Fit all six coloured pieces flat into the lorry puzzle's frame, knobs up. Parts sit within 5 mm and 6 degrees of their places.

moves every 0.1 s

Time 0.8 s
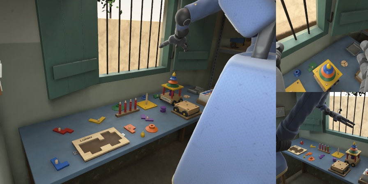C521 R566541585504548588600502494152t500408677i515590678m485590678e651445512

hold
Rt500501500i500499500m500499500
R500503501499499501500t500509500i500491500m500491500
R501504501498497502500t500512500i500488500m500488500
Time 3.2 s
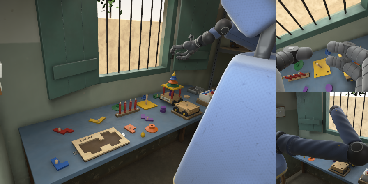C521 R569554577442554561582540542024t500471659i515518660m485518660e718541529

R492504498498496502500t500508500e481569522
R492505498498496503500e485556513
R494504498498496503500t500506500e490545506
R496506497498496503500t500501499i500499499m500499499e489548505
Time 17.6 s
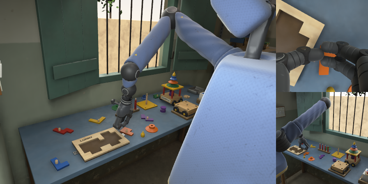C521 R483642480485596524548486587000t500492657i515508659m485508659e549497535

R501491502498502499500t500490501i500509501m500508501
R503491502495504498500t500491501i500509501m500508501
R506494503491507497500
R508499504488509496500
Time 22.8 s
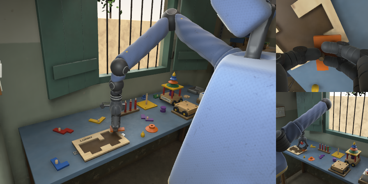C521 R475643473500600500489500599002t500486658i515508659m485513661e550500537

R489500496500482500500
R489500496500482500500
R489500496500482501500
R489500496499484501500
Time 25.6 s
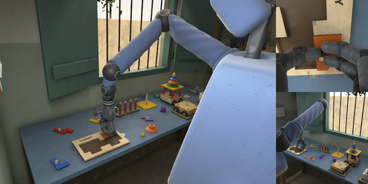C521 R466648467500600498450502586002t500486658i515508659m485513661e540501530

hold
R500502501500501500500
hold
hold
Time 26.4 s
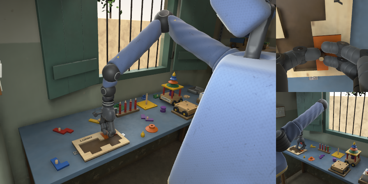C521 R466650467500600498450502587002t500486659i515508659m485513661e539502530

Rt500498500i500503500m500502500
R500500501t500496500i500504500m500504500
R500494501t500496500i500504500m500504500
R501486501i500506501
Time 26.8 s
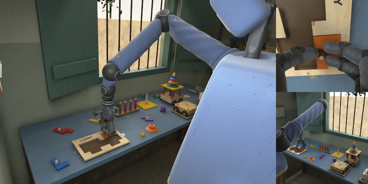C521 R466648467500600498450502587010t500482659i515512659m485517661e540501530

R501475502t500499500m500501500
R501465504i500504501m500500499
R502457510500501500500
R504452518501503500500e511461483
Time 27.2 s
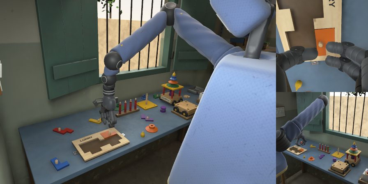C521 R467632470499600498451501587013t500481659i515516660m485517660e547492530

R507453529502506502500e518461486
R509458536503509504500
R510466541505511508500
R512474543506512511500
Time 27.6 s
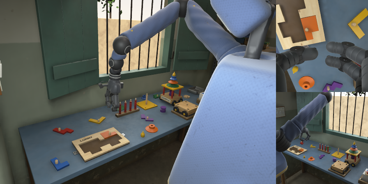C521 R470615484490599505464492593013t500481659i515517660m485518660e563481534

R514480545507512513500
R515485545508513514500e528482499
R516489545508513514500e526484498
R516492545508512514500e525487499
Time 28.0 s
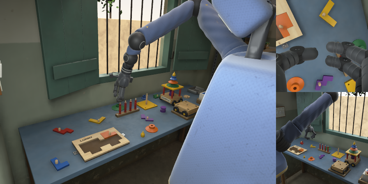C521 R476608503473595518484477596013t500481659i515517660m485518660e584478540

R517495546507512514500e524491500
R519497546507512514500
R521499546507512514500
R522500546508512515500
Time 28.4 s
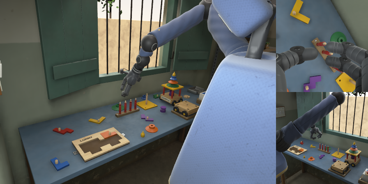C521 R484606522458585532506467594013t500481659i515517660m485518660e602482547

R523502546508512515500e520499501
R524504545507512514500e519499501
R525505547505512512500e519501501
R526507549502513509500e522505503
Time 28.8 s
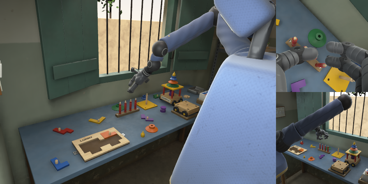C521 R494606542450573547529463588013t500481659i515517660m485518660e619490553

R527508550498513504500e527519508
R527510549494513500500e530529511
R528510550492514497500e525518505
R527510548490514495500e519504499
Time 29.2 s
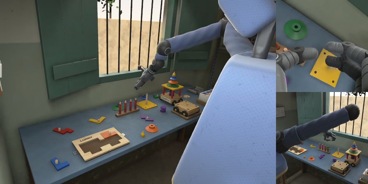C521 R508609563460577549546471584013t500481659i515517660m485518660e635506559

R527511546489514494500e519508500
R529512547489514494500e520507499
R531513546490514495500
R531510545490514495500
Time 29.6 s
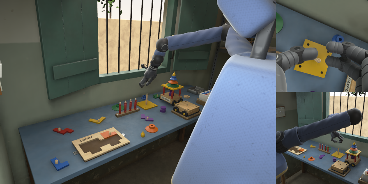C521 R519613582475587543560479577013t500481659i515517660m485518660e642513560

R531511542490514495500
R531512542491514495500
R529514541491514496500e506494497
R527515540492513496500
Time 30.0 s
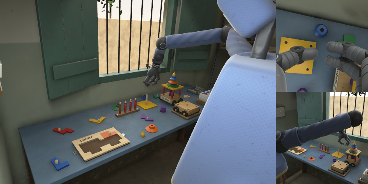C521 R532618599488593534573485566013t500481659i515517660m485518660e644516561

R526516539492513496500
R525519538493512496500
R526522540494512497500e506500499
R527525541496511498500e510501498
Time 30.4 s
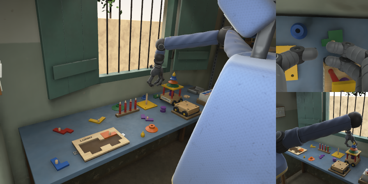C521 R543625615498597526583487554013t500481659i515517660m485518660e641519562

R526531538498509499500
R523535532500506500500
R515535522
R508532513501502501500
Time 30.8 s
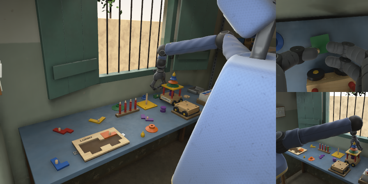C521 R551638626500597525587487548013t500481659i515517660m485518660e641526564

R502525505501501500500
R500516503
R499509502
hold
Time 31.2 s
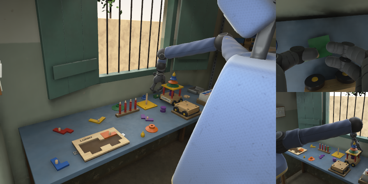C521 R551643626501597526587487547013t500481659i515517660m485518660e640529565

hold
hold
hold
R499502501
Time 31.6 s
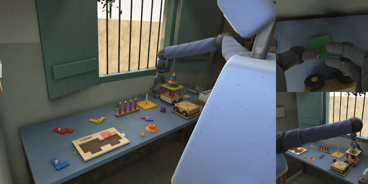C521 R552643626501597526587487547013t500481659i515517660m485518660e641529565

R498503501
R498503501
hold
hold
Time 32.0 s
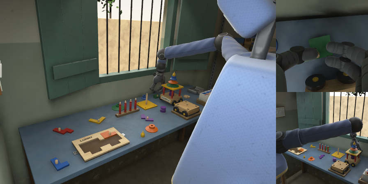C521 R551643626501597526587487547013t500481659i515517660m485518660e640529565

R499505500
R498509498
R498512497e518502497
R498513497e520504497
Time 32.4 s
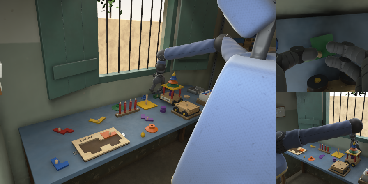C521 R550646625501597526587487547013t500481659i515517660m485518660e640531565

R499515499e518502497
R499515500
R500513502
R500508502
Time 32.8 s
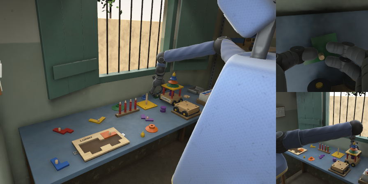C521 R550650624501597526587487547013t500481659i515517660m485518660e640534566

hold
hold
R500503502t500505500i500496500m500496500
Rt500506500m500495500
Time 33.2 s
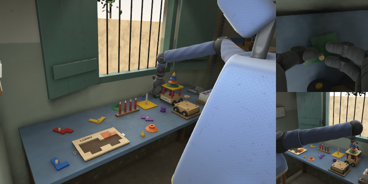C521 R550651624501597526587487547009t500484659i515515660m485516660e640535566

Ri500495500m500495500
Rt500501500i500495500m500495500
Rt500498500m500500499
Ri500495500m500501499
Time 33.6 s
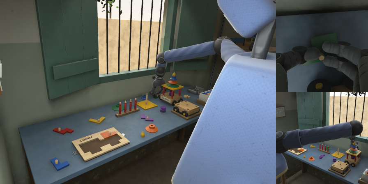C521 R550651624501597526587487547005t500484659i515510660m485514660e640535566

Rt500502499i500500499m500498499
Rt500504498i500500499m500496499
Rt500504498i500500499
Rt500504498m500496499
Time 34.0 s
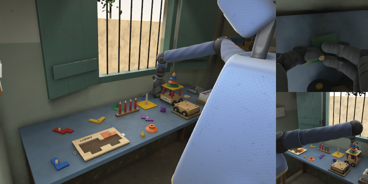C521 R550651624501597526587487547003t500486659i515509659m485513660e640535566

hold
hold
Ri500499500m500495498
hold
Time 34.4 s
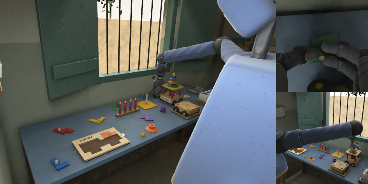C521 R550651624501597526587487547002t500486659i515508659m485513660e640535566

R500504502
hold
hold
R501498502
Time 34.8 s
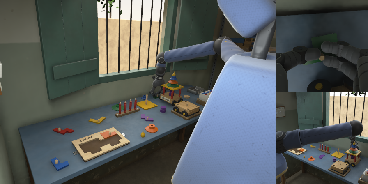C521 R550651624501597526587487547002t500486659i515508659m485513660e640535566

R499493500
R490488492
R480485482
R470483472
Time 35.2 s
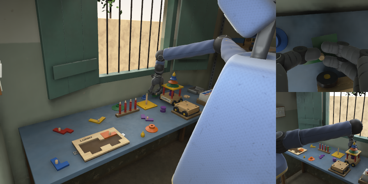C521 R546645619500597526587487547002t500486659i515508659m485513660e639533566

R464483467e493477497
R461485464e487475497
R460485463e484476497
R461485463499501500500e482477497
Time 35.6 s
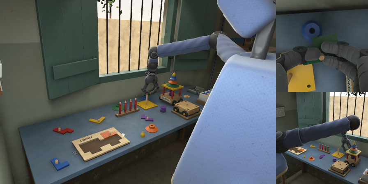C521 R530637603501596527587486547002t500486659i515508659m485513660e630527566

R461484463499502500500e478475496
R462485464499507500500e469468494
R463487464499512500500e461460490
R466487467499516500500e457454486
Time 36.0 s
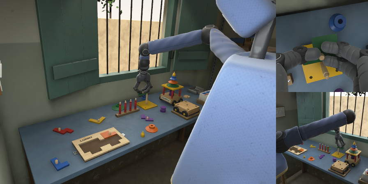C521 R514630587504596527593487536002t500486659i515508659m485513660e615518564

R470489471499518500500e458458485
R474491475498519500500e460459483
R477493477498520500500e463465483
R479492478499520500500e465469482
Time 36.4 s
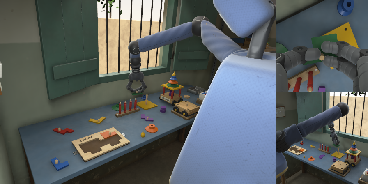C521 R504626576511597524599487509002t500486659i515508659m485513660e597507559

R480491478499519500500e464468480
R481490477500519500500e463471480
R482491476499520500500e461471478
R481492476499520500500e460472476
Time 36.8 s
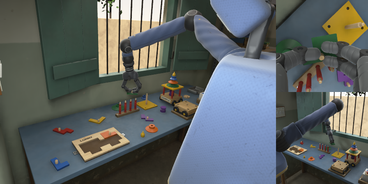C521 R496621565517597520597487480002t500486659i515508659m485513660e585499552

R480491477499519500500e460475476
R479493476499520500500e460475474
R479493476499520500500e462477474
R479492475500519500500e465479474
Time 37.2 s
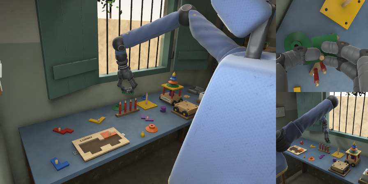C521 R488617554522597514588487454002t500486659i515508659m485513660e573493545

R481493475500519500500e466478473
R482493475499520500500e468481475
R482493475499520500500e471487479
R483494475499520500500e472485476
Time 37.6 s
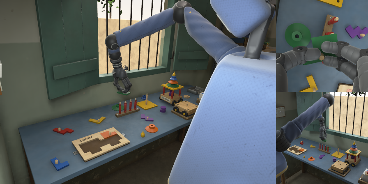C521 R481614543525597508571488431002t500486659i515508659m485513660e564489539

R484495473499519500500e472483475
R484494473499519500500e476488480
R484495473499520500500e478494484
R485496473499520500500e479489480
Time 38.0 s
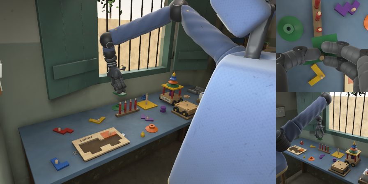C521 R475611531526597500548487413002t500486659i515508659m485513660e558487534

R486496472499519500500e480487479
R487495471499519500500e482492484
R489498471499520500500e485499490
R490498471499520500500e486497490
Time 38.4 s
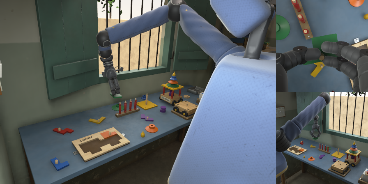C521 R470609517525597493522488403002t500486659i515508659m485513660e555487532

R490498470499520500500e486490485
R491499470499519500500e487492487
R492501469499519500500e489500493
R493502470499520501500e491506498
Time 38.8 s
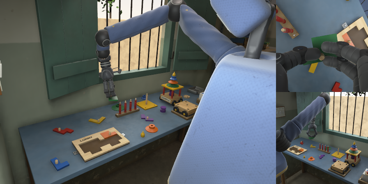C521 R466608504522597487494488401002t500486659i515508659m485513660e554487532

R494502469499520501500
R496503469499520500500
R497505469499520500500
R497507469499520500500
